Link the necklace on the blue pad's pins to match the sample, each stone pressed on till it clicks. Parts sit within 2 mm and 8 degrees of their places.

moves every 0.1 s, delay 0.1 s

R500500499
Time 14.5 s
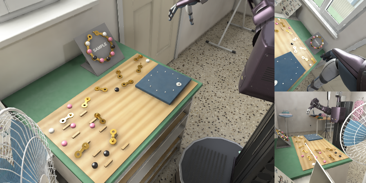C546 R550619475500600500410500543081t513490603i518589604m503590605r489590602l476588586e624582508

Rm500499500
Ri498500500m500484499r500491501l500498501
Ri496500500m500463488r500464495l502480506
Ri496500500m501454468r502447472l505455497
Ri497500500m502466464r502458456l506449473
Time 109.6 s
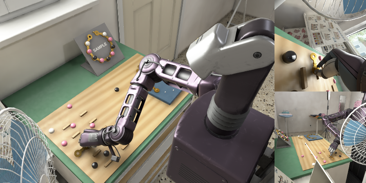C546 R450693365467589532405469490001t512528605i514547606m505536562r492534555l482533550e516629406

R500497499t501513496
R500491499t501512496m500500497l501500498
R500481499499500499500t501510497m500500497r500500498l501500498
R500472499497499497500r500500498
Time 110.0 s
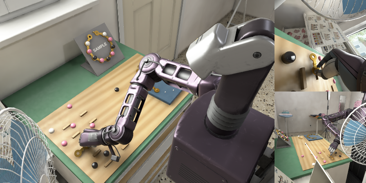C546 R450692364468589532405469490000t512529604i513547606m505537559r492534553l483533548e516629406

R499470500495499494500m500500497r500500498l500500498
R498479501492498490500i502489496r500500498l500500498e502470508
R498488501489498488500m500500498r500500498e502473506
R498495501487498487500t502510497m500500498r500501498l500501498
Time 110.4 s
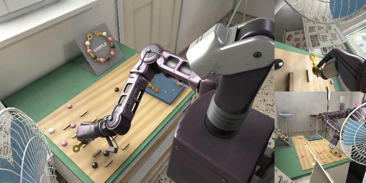C546 R450683365474593526403476490000t512529604i513546606m505537556r492533550l482533545e517619409

R498497501487498487500
R498499501488498487500
R499499500489498488500m500501498r500501499l500501499
R499499500491498490500
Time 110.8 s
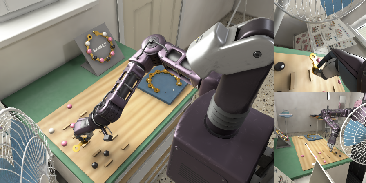C546 R450682365493599507401494490000t513529604i514546606m505537554r492534548l482534543e517610410

R499499499494499494500
hold
Rr499501499l500501500
hold
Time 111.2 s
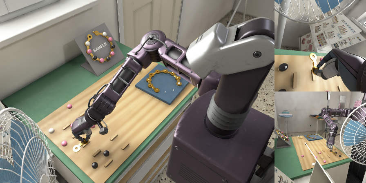C546 R450682365500600500401500489000t513529604i514546606m505538552r492535548l482534543e517608410

hold
B500496500
B498484500
R501499500 B497470500
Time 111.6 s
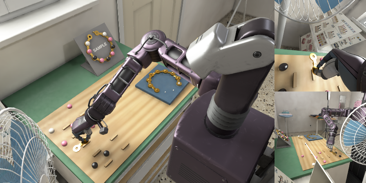C546 R450682365500600500401500489000t513529604i514546606m505538552r491536547l482535543e517608410

B496462500
B497464500
B498476501
hold
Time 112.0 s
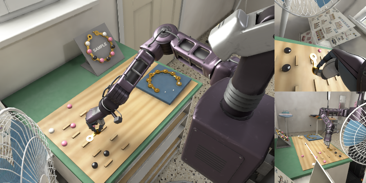C546 R462681376500600500401500489000t513529604i514546606m505538552r491536547l482535543e527608420

hold
hold
hold
hold
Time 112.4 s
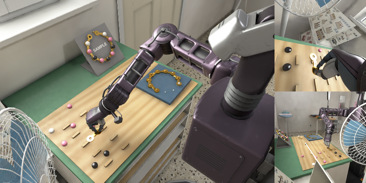C546 R461682375500600500401500489000t513529604i514546606m505538552r491536547l482535543e528608421

hold
hold
R504500502500502500500
R509499507500504500500
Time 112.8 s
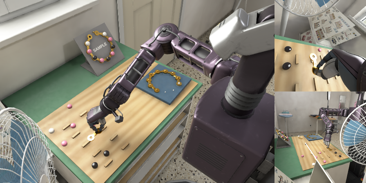C546 R462682376500600500401500489000t513529604i514546606m505538552r491536547l482535543e529608421

R519499515500509500500
R527500521500513500500
R535500528500516500500
R539500532500518500500e539503521
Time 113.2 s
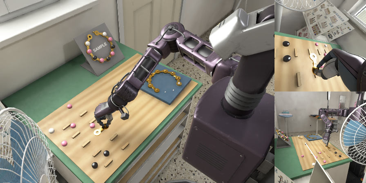C546 R470682383500600500400500502000t513529604i514546606m505538552r491536547l482535543e535610426

R541500534500520500500e541502519
R542500533501520499500e540501516
R542500534501520499500e544502515
R542500534500520499500e545502512
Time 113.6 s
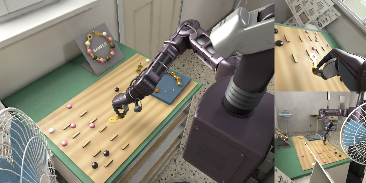C546 R486681396500600500404500528000t513529604i514546606m505538552r491536547l482535543e551611434

R542500535500520500500e546501509
R542500534500519500500
R541499534501519499500
R541499534501520499500
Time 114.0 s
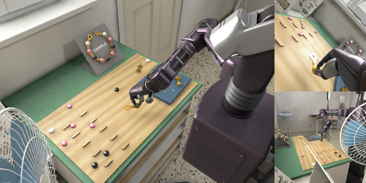C546 R504681412499600500416500555000t513529604i514546606m505538552r491536547l482535543e574612438

R541500534500520499500
R541500534500520500500e546498495
R542500534500520500500e545497492
R541501533501519499500e542499490
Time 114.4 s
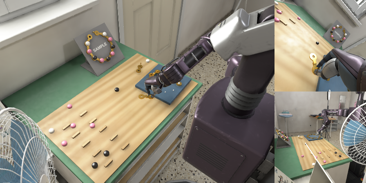C546 R520681426499600500435500576000t513529604i514546606m505538552r491536547l482535543e592612437

R537502531500518499500e537501489
R532503527500516499500e531500490
R523505519500512500500
R515505512501507500500
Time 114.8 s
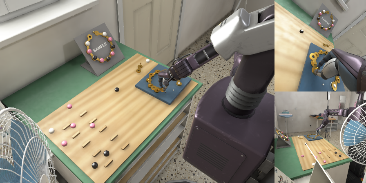C546 R533683437500600499452500588000t513529604i514546606m505538552r491536547l482535543e605612433

R507506505
R502505502
hold
R499502499
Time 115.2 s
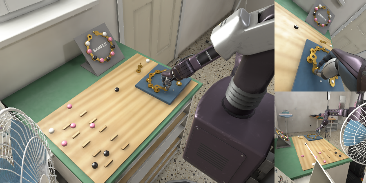C546 R535685439500600500455500589000t513529604i514546606m505538552r491536547l482535543e606613432

hold
hold
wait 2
R500501500500501500500
R500503501
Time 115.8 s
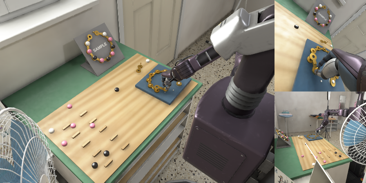C546 R535685438500600500455500589000t513529604i514546606m505538552r491536547l482535543e606613432

R500505500500501500500
R500505499
R500506499
R500506499
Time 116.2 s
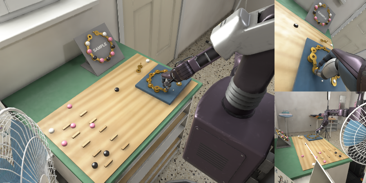C546 R535687439500600500456500590000t513529604i514546606m505538552r491536547l482535543e605614433

R500506499
R499506499
R499506499
R500506499
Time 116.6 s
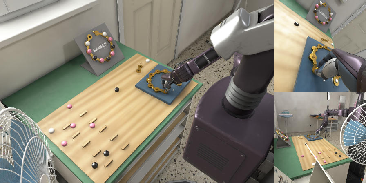C546 R535690439500600500456500590000t513529604i514546606m505538552r491536547l482535543e604614433

hold
hold
Rt501508497i501493497
R500499500t500503499i500498499
R500495499t500499500i500501500
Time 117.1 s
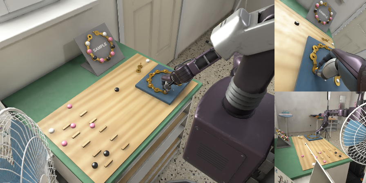C546 R535691439500600500456500590001t513529604i514547606m505538552r491536547l482535543e604615433

R499489500t500497500i500503500
R497485502500499500500t500495500i500504500
R495484506500497500500t500494500i499508499m500499504r500500503l501498502
R491490513500493500500t500498500i499506500r500499503l500499502
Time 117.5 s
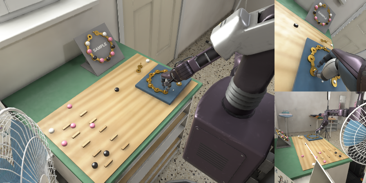C546 R535687439500600500455500589007t513525604i514550606m505538553r491536547l482535543e605614433

R486495521500489500500i499503500m500499506r500498506l500498505
R481499528500484500500m500500504r500500503l500499503
R479499533500482500500m500501503r500500503e488493505
R478500535500481500500m500501503l501500501
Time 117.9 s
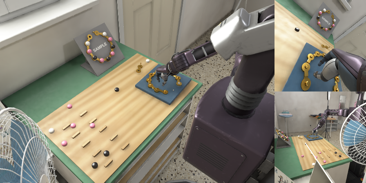C546 R529685448500600500441500580010t513524604i513555605m505536559r491534552l482533547e605612433

R477499536500481500500m500500502r500500502
R477499535500480500500m500500502l500500501e480498506
R477499536501480500500l500500501e476499507
R477499536501481500500m500500501r500500501l500500501e471502507
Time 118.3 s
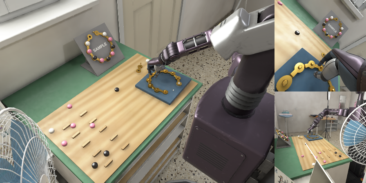C546 R519685464501600499420501559010t513524604i513555605m505537561r491535554l482533549e595610436

R477499536501481500500l501500501e469505506
R477500536501481500500r500499501e465510505
R477501536501480501500l500500501
R478502532500482501500
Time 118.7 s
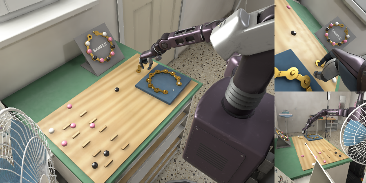C546 R510685479501600500407501537010t513524604i513555605m505537562r491534556l482533550e582613438

R482506526500484501500
R487509519501489501500
R493511512501493500500
R497510505501496500500
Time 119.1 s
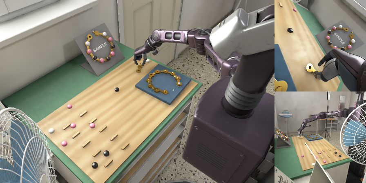C546 R504688487500600499402500522010t513524604i513555605m505537562r491534556l482533550e570622437

R499508501
R501506499501500500500
R500503499
hold
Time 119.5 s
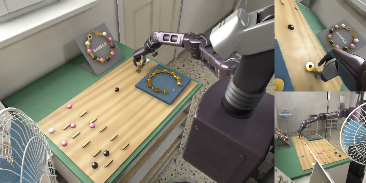C546 R504691488500600500402500520010t513524604i513555605m505537562r491534556l482533550e565626435

R500500499
hold
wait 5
R501498498
hold
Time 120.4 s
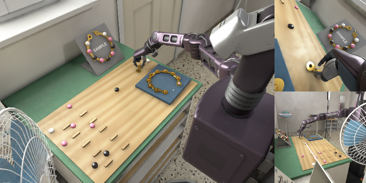C546 R504692488500600500402500520010t513524604i513555605m505537562r491534556l482533550e564626435

hold
hold
R500500499
R500502499
R500504498
